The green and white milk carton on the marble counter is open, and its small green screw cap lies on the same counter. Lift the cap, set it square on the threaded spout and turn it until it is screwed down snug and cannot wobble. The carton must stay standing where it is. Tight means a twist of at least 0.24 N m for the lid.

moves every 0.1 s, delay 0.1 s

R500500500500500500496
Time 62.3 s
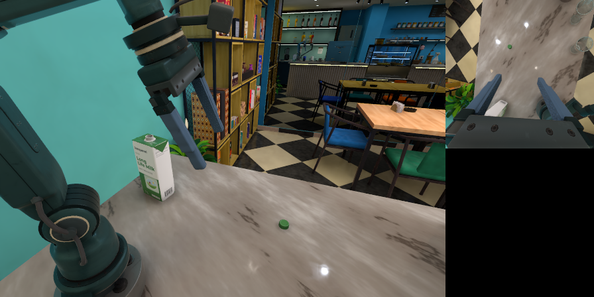C527 R496538325534593516471526408080

R506502503500499500500
R515505508499497499492
R530510515499494498500
R543515521498491497492
R553521526498489497500
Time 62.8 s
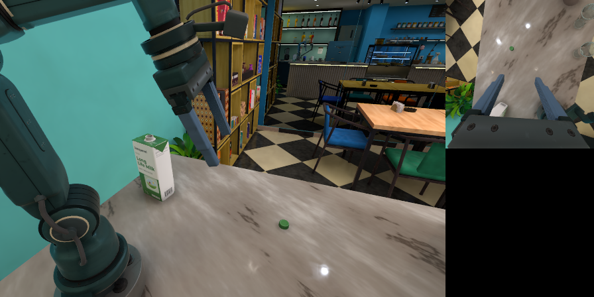C527 R504541329535592517476526406060

R557525528497488497492
R557530528496487498500
R555534528496487499496
R552540526495487500500
R548546524494487502500
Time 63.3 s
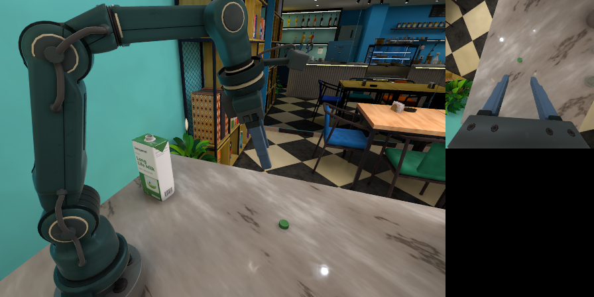C527 R526553340533593517494520402048

R541552521493486505500
R535557519492486507500
R527562516491486509500
R521566513490487511500
R513567509490487512500
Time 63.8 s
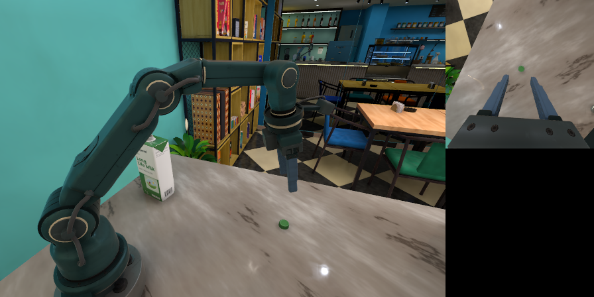C527 R540576347519597511511509401048

R508565506490488511500
R504557503492489509500
R501545501494492507500
R500530500496495504500
R500516500498497502500
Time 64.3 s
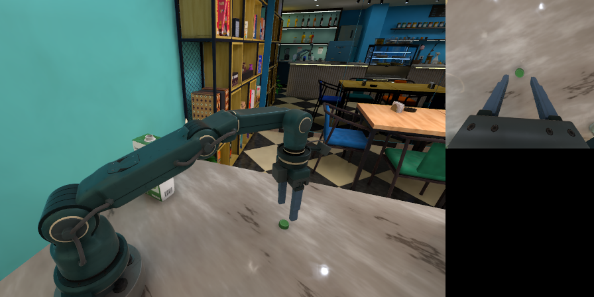C527 R542598349506600502524501403048

hold
hold
hold
hold
R500505501
R499512501
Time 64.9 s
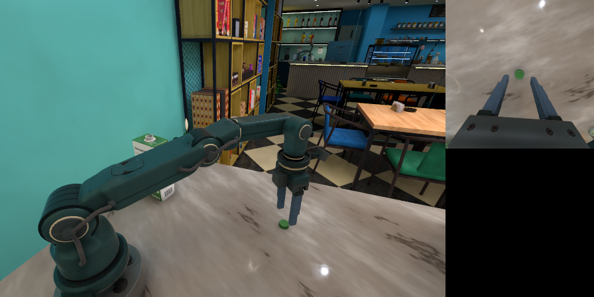C527 R542600349505600501526500403048

R499518501500500501500
R500520500
R500518500
R500514500
R500510500
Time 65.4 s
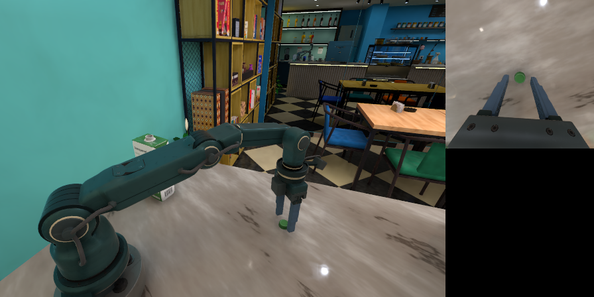C527 R542607349504600501526500403048

R500506500
hold
hold
hold
R501500500500500500460
R500500500500500500460
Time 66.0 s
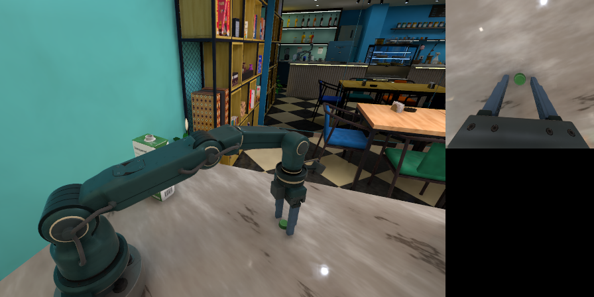C527 R542609349504600501526500403048

R500500500500500500461
hold
hold
hold
R500490502500498498500
R500477504501496497500
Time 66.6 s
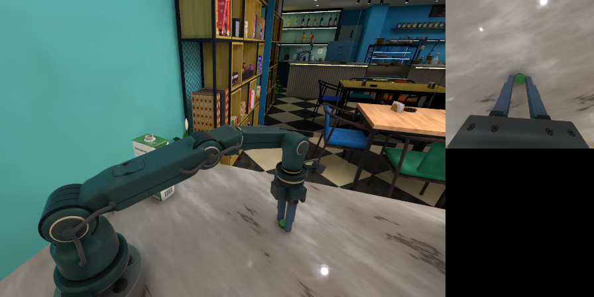C527 R542609349504600501526500403026

R498461512502493494500
R495449519503491491500
R490444528505489489500
R485443534506488489500
R479445537506487490500
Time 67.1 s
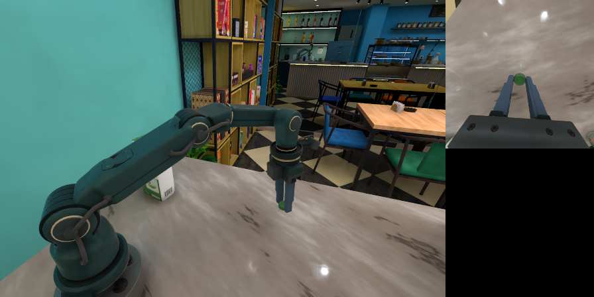C527 R540591356515599506536500407026

R475447539506487490500
R469450539506486491500
R465453538506485492500
R459456536505484494500
R454459533503484495500
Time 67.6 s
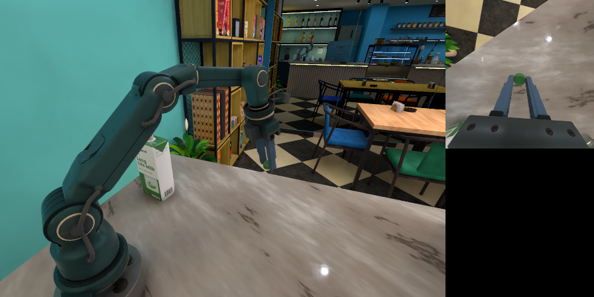C527 R529570372526595518554501416026

R449463530502483497500
R444467526500483499500
R440472522498482501500
R436476518497482502500
R433480513495482504500
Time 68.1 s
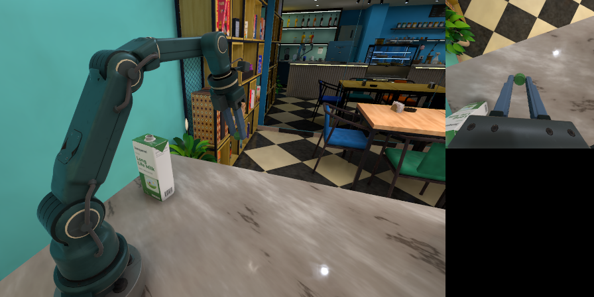C527 R507556383524594525573500431026

R431484509493482505500
R430488505491483506500
R429491502490483506500
R428493498489484507500
R428495496489484507500
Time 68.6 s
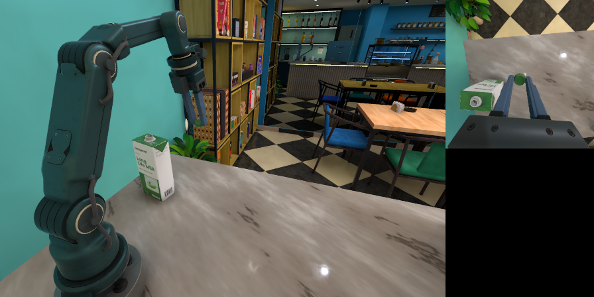C527 R479550386513597519587498451026

R430496494488485506500
R434498493489485506500
R446499493491488505500
R460500495493491504500
R477500497
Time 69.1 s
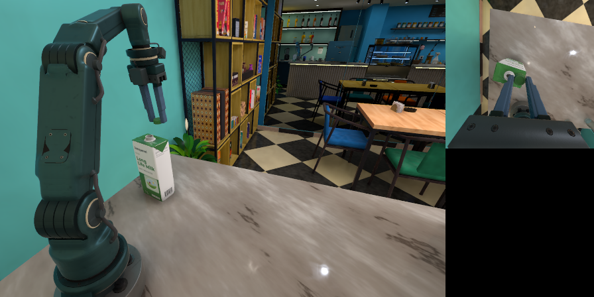C527 R453548384503600507595499470026

hold
hold
R499500500
hold
hold
R500507501
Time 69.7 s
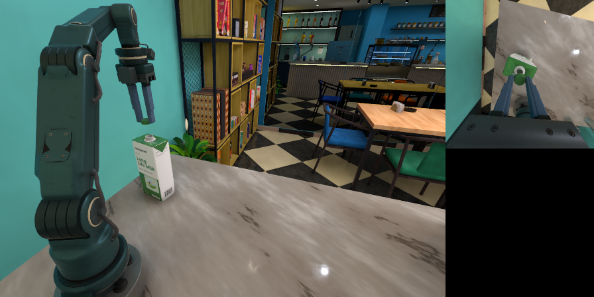C527 R448548384501600504596500473026

R500514502
R501520501
R501522501
R500519500
R500516500
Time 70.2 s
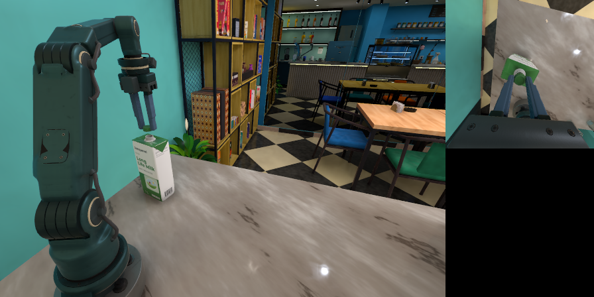C527 R448555384501600504596500473026

R500512500
R500509500
R500507500
R500506500
hold
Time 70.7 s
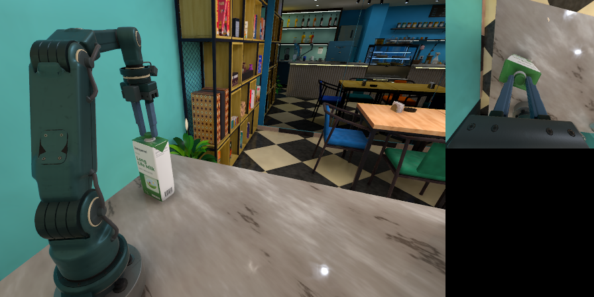C527 R448559384501600504596500473026

R500502500
hold
hold
R500501500500506500509
R500501500500515501500
